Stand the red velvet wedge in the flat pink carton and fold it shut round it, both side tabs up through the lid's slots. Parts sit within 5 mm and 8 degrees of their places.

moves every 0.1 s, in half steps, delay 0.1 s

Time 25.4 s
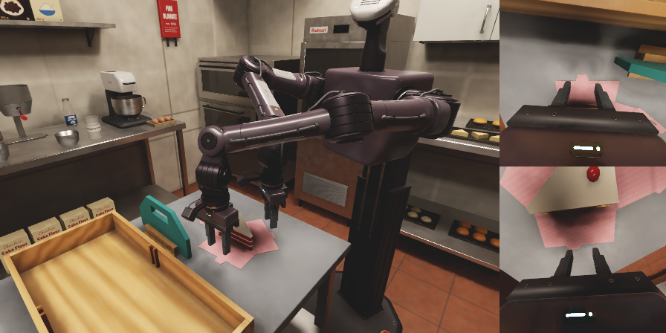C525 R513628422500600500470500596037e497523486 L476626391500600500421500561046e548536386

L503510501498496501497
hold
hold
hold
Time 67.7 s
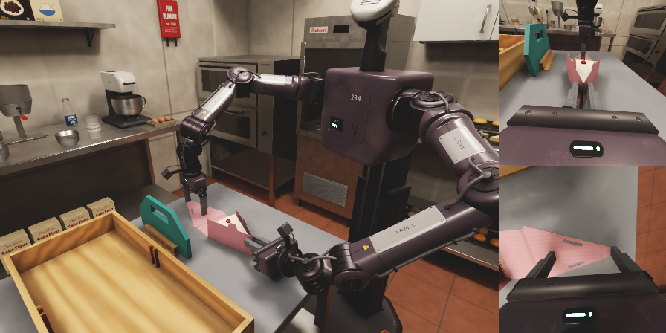C525 R447634457501600498435502576108e486533514 L496624400436519575576502565016e603559349

hold
L501498502500500500497
R504500500
R508500497
R508498495499500498500 L503498501
R507494496 L503498501500500500497
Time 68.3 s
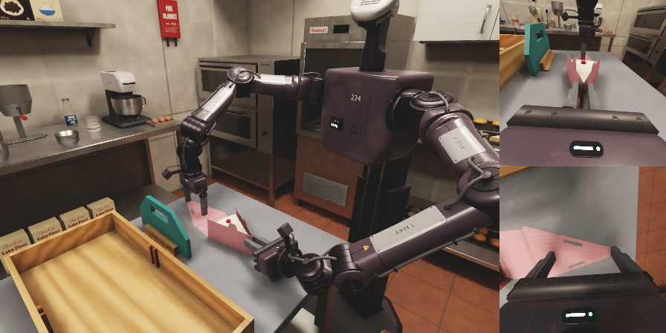C525 R447634457501600498435502576108e486533514 L496624399436519575576502565015e603559349

R505488497
R503482498
R503476498
R505470497
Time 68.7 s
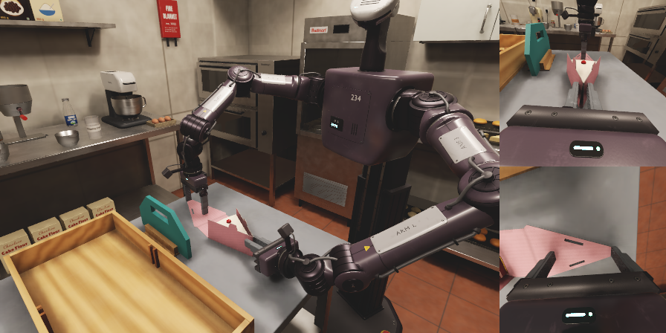C525 R447632456501600498435502576108e486532514 L496624399436519575576502565015e604559349

R507458493497500499500
R511448491495500496500
R515434483490498492500
R523422476484498486500
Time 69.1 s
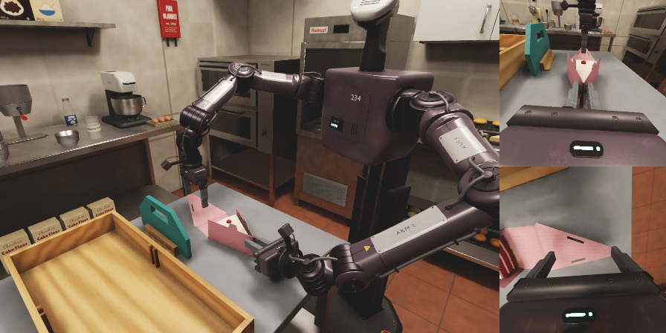C525 R448624455502600497436504576108e487528515 L496624399436519575576502565015e604559349

R534410464476500482500
R546406449471500476500
R560410433466500472500
R570416420465500470500
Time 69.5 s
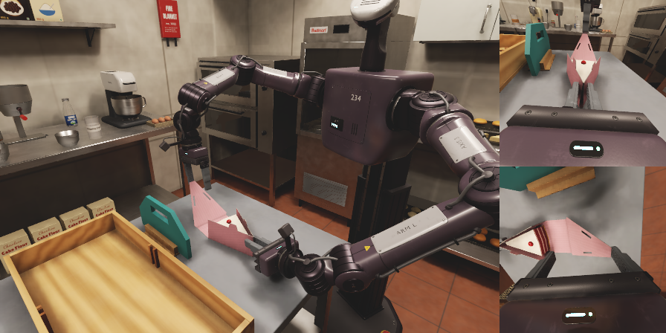C525 R453608449512598485437520575108e488522521 L496623399436519575576502565015e604559349

R573436418463498469500
R567460424463498469500
R560484433465500470500
R552502443466500472500
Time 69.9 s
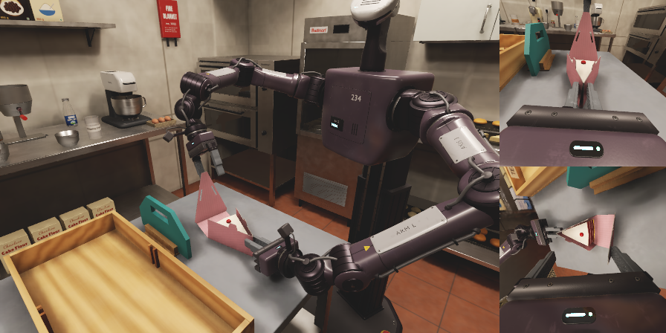C525 R470592430536583458446556563108e487526524 L496624399436519575576502565015e603559349

R543516456469500474500
R533528467473500477500
R512548490476500482500
R486572519481500486500
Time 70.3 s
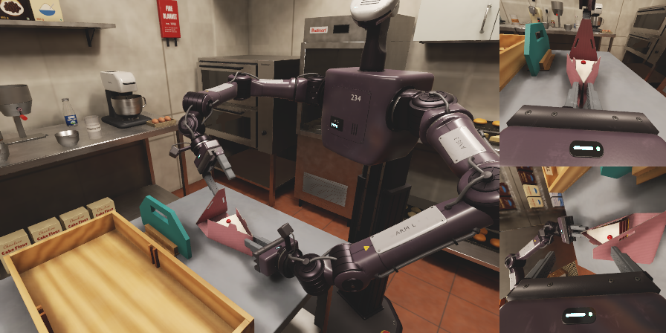C525 R479594420549565443457576550108e485540527 L496624399436519575576502565015e603559349

R468572542486502490500
R461546551
R456510561501500502500
R444480576505500504500
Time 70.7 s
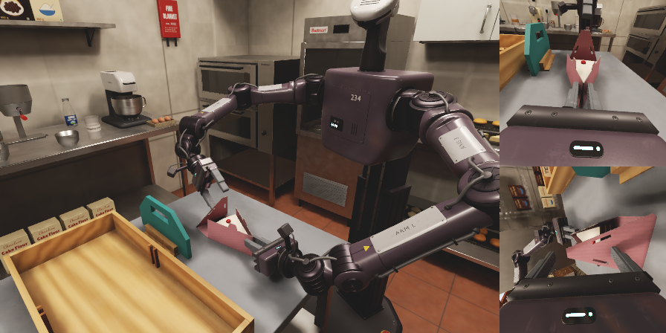C525 R474608424555553435466585540108e486549530 L496624399436519575576502565015e603559349

R463484583500500500500
R510516582489500490500
R542548551482500483500
R550566504474498478500
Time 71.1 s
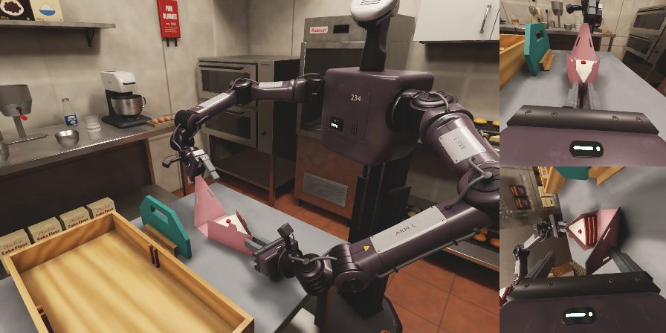C525 R466607440555552435466585540108e487546539 L496624399436519575576502565015e603559349

R540556474479498482500
R524526475490500492500
R517496482503502505500
R520482483517500515500
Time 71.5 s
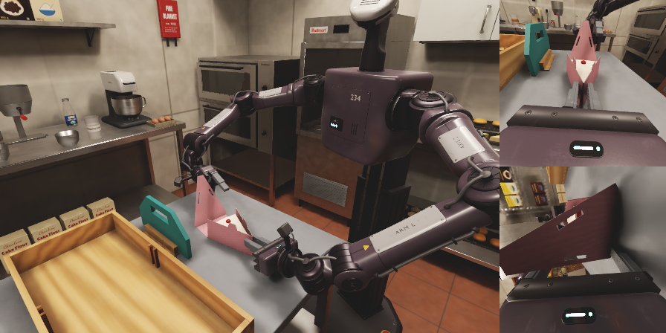C525 R474619442561534429478594526108e489558540 L496624399436519575576502565015e603559349

R521476482526500522500e491456496
R524476475528500522500
R527478471526500522500
R530480469522500519500
